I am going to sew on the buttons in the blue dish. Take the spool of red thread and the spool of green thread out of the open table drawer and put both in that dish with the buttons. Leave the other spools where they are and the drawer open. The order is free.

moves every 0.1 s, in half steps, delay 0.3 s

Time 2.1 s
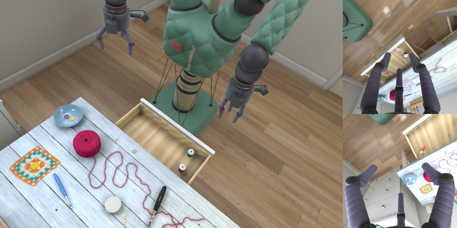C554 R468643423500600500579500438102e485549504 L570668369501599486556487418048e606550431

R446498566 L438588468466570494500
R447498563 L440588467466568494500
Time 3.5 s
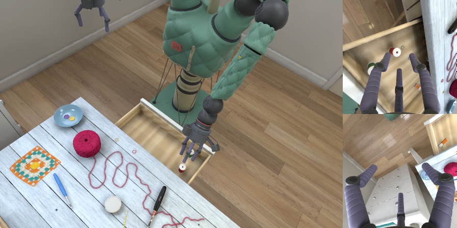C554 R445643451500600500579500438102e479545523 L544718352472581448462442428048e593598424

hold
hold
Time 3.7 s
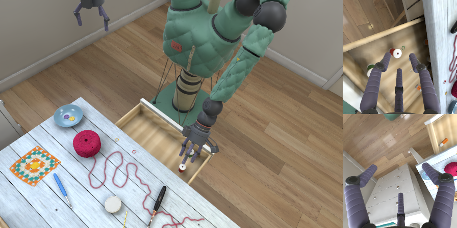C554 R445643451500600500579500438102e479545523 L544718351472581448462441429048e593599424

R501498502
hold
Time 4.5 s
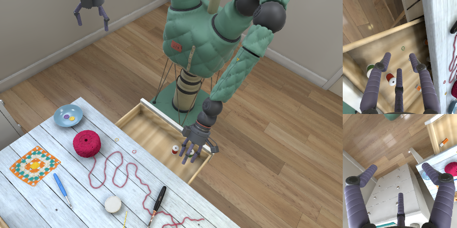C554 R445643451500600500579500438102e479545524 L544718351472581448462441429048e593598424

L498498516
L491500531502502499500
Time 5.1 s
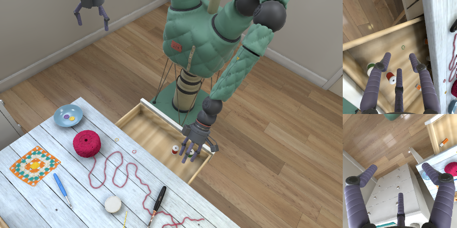C554 R445643451500600500579500438102e479545524 L543718354472581449461442429048e592597426

L467524560512524493500
L472536532
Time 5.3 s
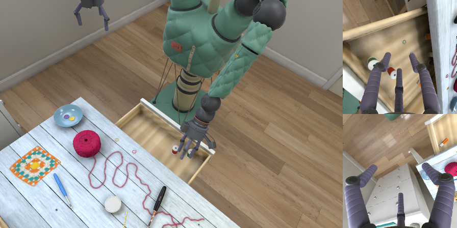C554 R445643451500600500579500438102e479545524 L541719360471583452457444429048e592596426

L477540507
L483538494
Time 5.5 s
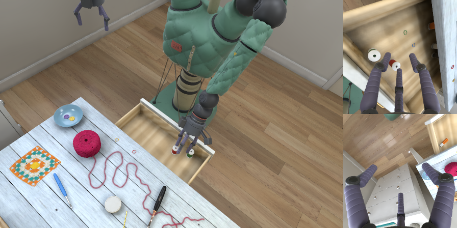C554 R445643451500600500579500438102e479545524 L538720366470585457450448431048e591594425

L488530492
L493520492
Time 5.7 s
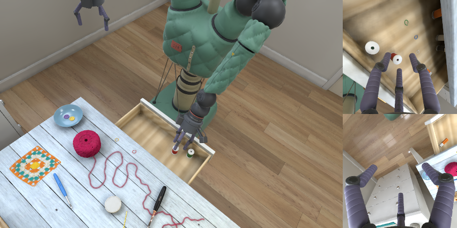C554 R445643451500600500579500438102e479545524 L536723368469587461447450432048e589597423

L496512495
hold
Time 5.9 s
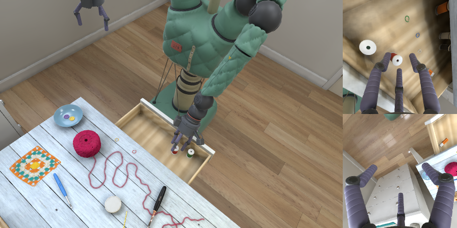C554 R445643451500600500579500438102e479545524 L534726367469587461447450432048e588600422

hold
hold
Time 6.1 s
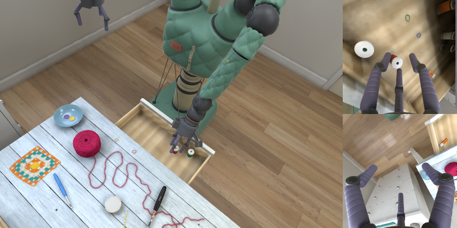C554 R445643451500600500579500438102e479545524 L534728367469587461447450432048e587601422

hold
L500498500500500500469
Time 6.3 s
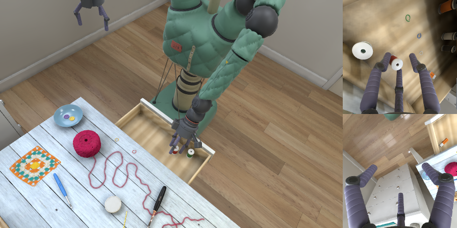C554 R445643451500600500579500438102e479545524 L533729366469587461447450432048e587602422

hold
L500500500
hold
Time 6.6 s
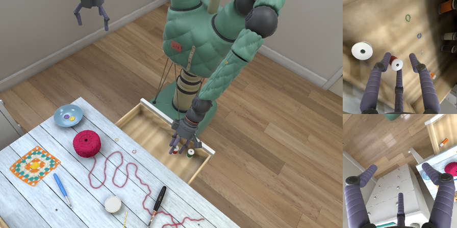C554 R445643451500600500579500438102e479545524 L533729366469587461447450432048e587602422

hold
L501496502
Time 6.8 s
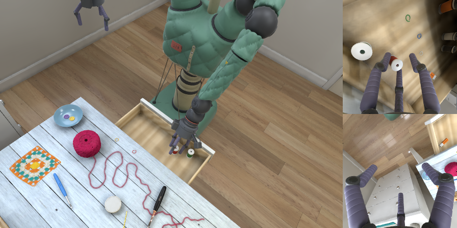C554 R445643451500600500579500438102e479545524 L533729366469587461447450432048e587602421

L501490504
L500484504
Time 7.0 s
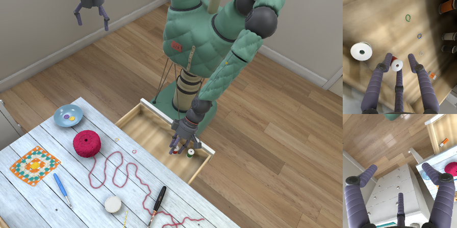C554 R445643451500600500579500438102e479545524 L533729366469587461447450432030e587602421

L493470509
L484458513
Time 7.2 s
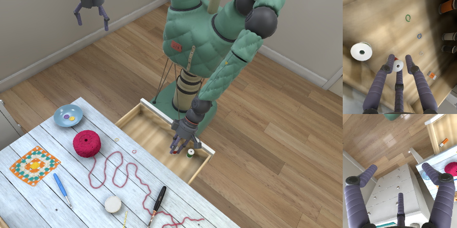C554 R445643451500600500579500438102e479545524 L533729366469587461447450432029e587602421

L466442522500502500500
L448426527498502501500
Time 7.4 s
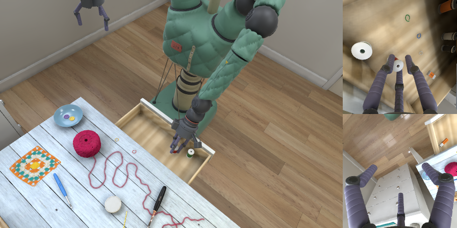C554 R445643451500600500579500438102e479545524 L533728366469587461447450432028e587601422

L424414532498504501500
L406408534497506503500
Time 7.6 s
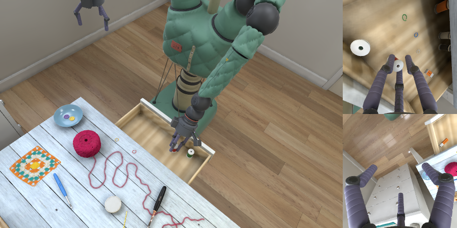C554 R445643451500600500579500438102e479545524 L531724368469587461447450432028e586597422

L393406535497508503500
L385408534498508505500
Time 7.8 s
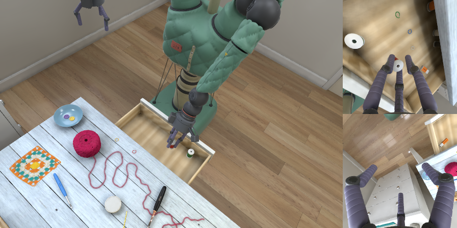C554 R445643451500600500579500438102e479545524 L526718370469586461446450433028e584591422

L379412532496510506500
L374418530496510506500
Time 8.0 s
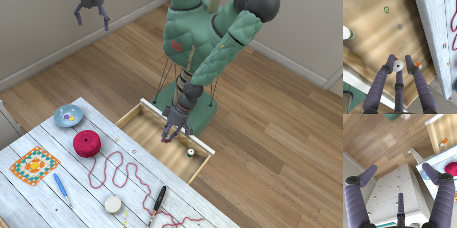C554 R445643451500600500579500438102e479545524 L518710373467586460445449434028e580586423

L373422526496512506500
L368426525496512506500
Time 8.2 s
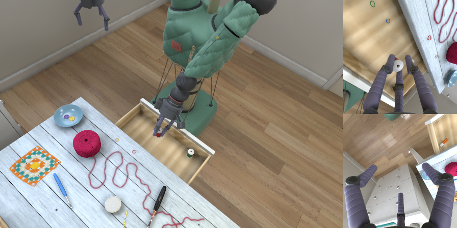C554 R445643451500600500579500438102e479545524 L508703375465585461444447436028e575581424

L365430522494512507500
L364436521494512507500
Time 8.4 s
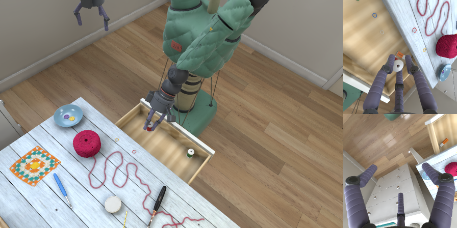C554 R445643451500600500579500438102e479545524 L498697377463584460443446438028e570577425

L361440518494512507500
L359444514494512507500
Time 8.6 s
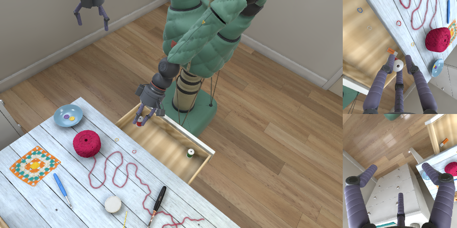C554 R445643451500600500579500438102e479545524 L487692379461583461442444441028e564575426

L357450513494510507500
L355456509494510507500
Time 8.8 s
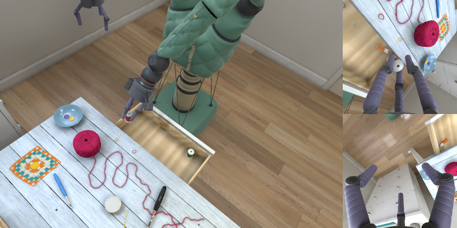C554 R445643451500600500579500438102e479544524 L476687380458582461441443443028e558574427

L355462507496510506500
L354470505496510506500
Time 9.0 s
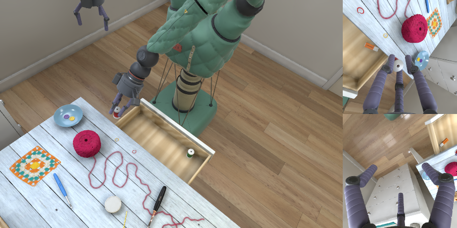C554 R445643451500600500579500438102e479544524 L465684381456581461440441446028e552575428

L353482501496510506500
L356496498496508506500
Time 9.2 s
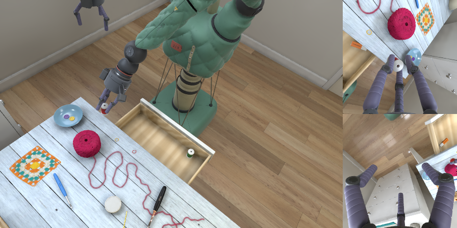C554 R445643451500600500579500438102e479544524 L453681381454580461439439448028e545577430

L373514498496508506500
L398528497
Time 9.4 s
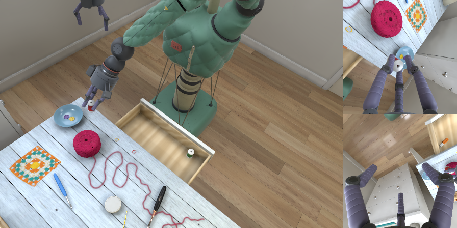C554 R445643451500600500579500438102e479544524 L441679382452579462439438450028e538581431

L433536498
L463534497
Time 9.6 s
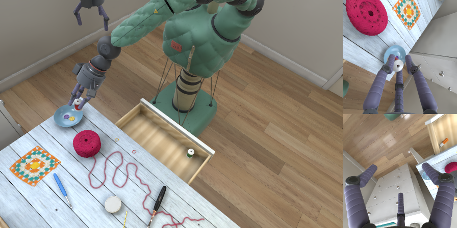C554 R445643451500600500579500438102e479544524 L430680381450578462438437452028e531588433

L486524497
hold
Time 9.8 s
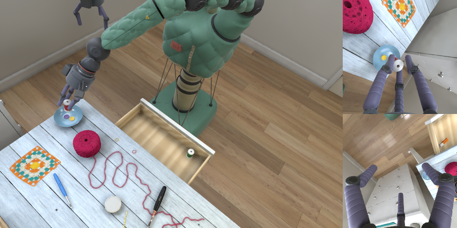C554 R445643451500600500579500438102e479544524 L423683381449577462438437453028e527596434

hold
hold
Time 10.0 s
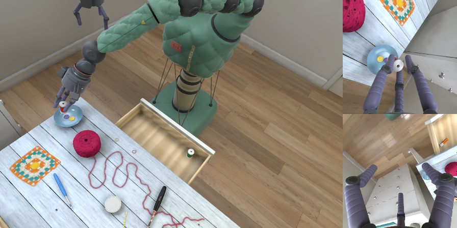C554 R445643451500600500579500438102e479544524 L421685381449577462438436454028e525600435

hold
hold
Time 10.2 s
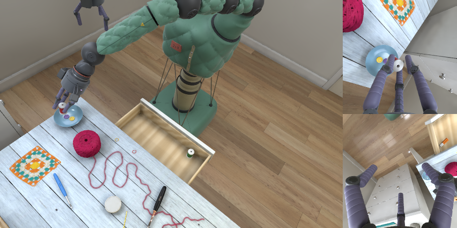C554 R445643451500600500579500438102e479544524 L420686381449577462439436454028e525601435

hold
hold
L506496500
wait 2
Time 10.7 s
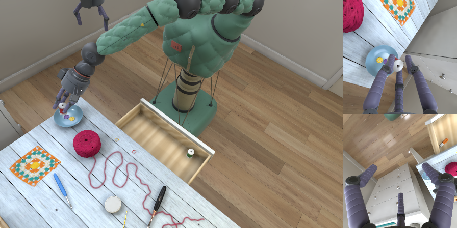C554 R445643452500600500579500438102e479544524 L420686381449577462439436454028e525601435

L505496502
hold
hold
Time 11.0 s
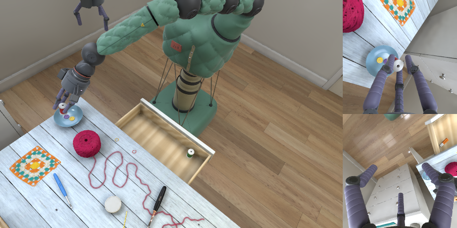C554 R445643451500600500579500438102e479544524 L421686381449577462439436454028e525600435

hold
hold
hold
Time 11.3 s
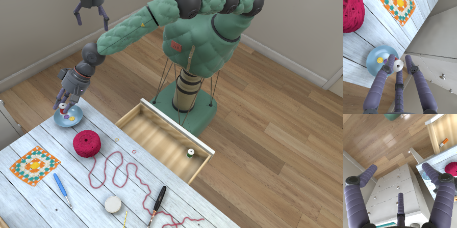C554 R445643451500600500579500438102e479544524 L421686381449577462439436454028e525600435

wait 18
L504506499
L504518494
L505530492
L503538492
L504542494498500501500
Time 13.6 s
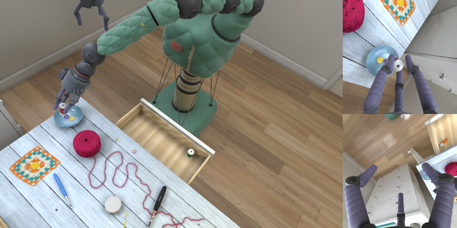C554 R445643452500600500579500438102e479544524 L421687381449577462439436454028e525601435

R503496501 L503544497
L504538499
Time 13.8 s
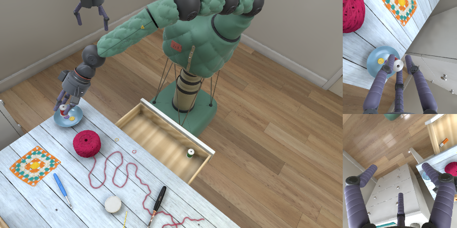C554 R445643451500600500579500438102e479544524 L421689380449577462439436454028e525604434

L504532500
L504522500
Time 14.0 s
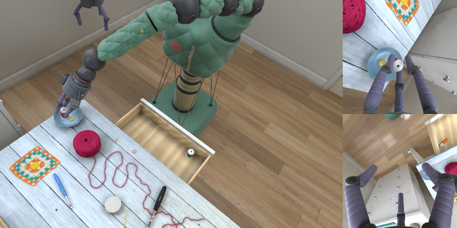C554 R445643451500600500579500438102e479544524 L421693379449577462439436454028e524607434

L505516502
hold
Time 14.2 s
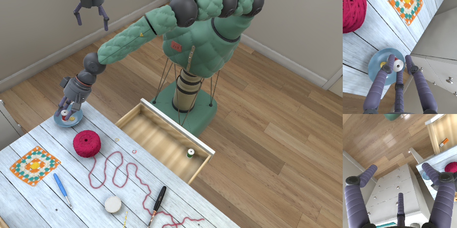C554 R445643452500600500579500438102e479544524 L421697379449577461439436454028e524610434

hold
hold
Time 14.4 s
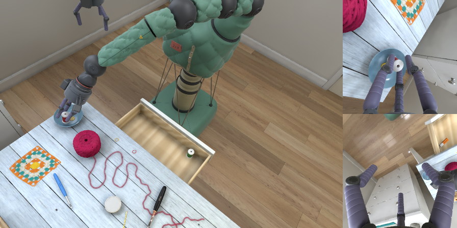C554 R445643452500600500579500438102e479544524 L421699379449577461439436454028e523611434

hold
hold
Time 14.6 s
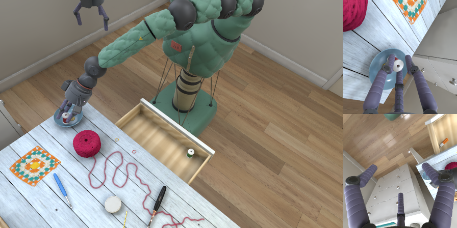C554 R445643452500600500579500438102e479544524 L421700379449577461439436454028e523612434

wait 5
L503496501500500500518
hold
L503494503
L506492504
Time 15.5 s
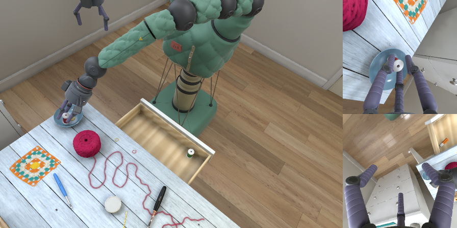C554 R445643452500600500579500438102e479544524 L421700379449577461439436454028e523612434

L508486505
L516472507
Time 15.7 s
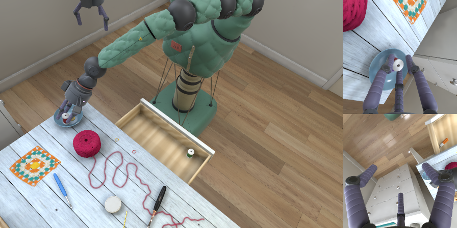C554 R445643452500600500579500438102e479544524 L421700379449577461439436454043e523612434

L525456510
L547442512
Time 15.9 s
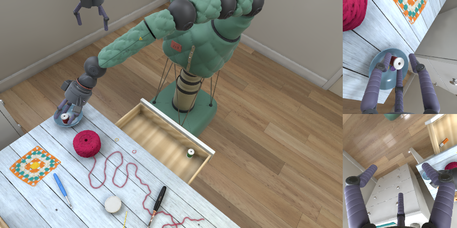C554 R445643452500600500579500438102e479544524 L421699379449577461439436454046e523611434

L573432510501498497500
L602438508505496496500
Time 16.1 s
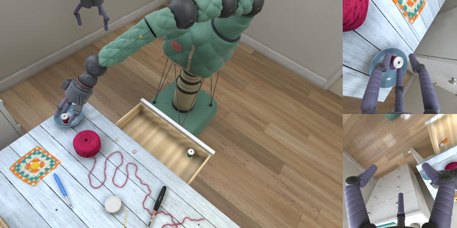C554 R445643451500600500579500438102e479544524 L422697380449577461439436454046e524607434

L623448502508496493500
L640468497511494489500
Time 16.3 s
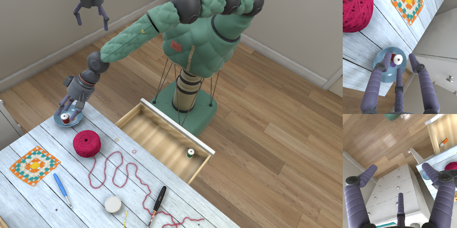C554 R445643452500600500579500438102e479544524 L426692380449577461439436454046e528600433

L647482492511494489500
L650498489512492487500
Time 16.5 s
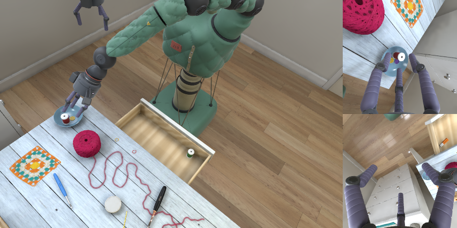C554 R445643452500600500579500438102e479544524 L435687381450578462438437452046e533591431

L651506486512492487500
L651516484514490486500
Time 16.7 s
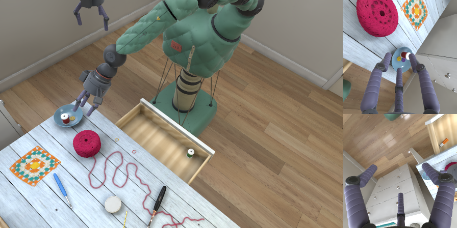C554 R445643452500600500579500438102e479544524 L446685380453580463438440450046e540583429

L650522483516490485500
L649526481515490483500
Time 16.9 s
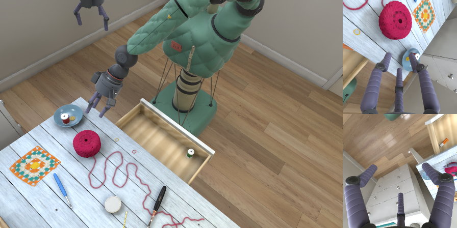C554 R445643452500600500579500438102e479544524 L457686379456583465437444447046e546579427

L648530479515490483500
L647532480515490483500
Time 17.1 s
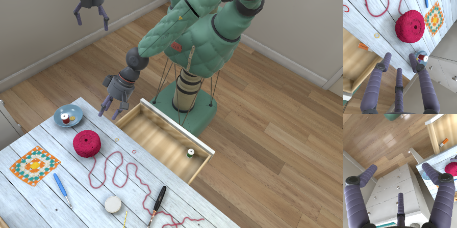C554 R445643451500600500579500438102e479544524 L469687377460586467436448443046e553576424

L645536480515490483500
L642538479515490483500
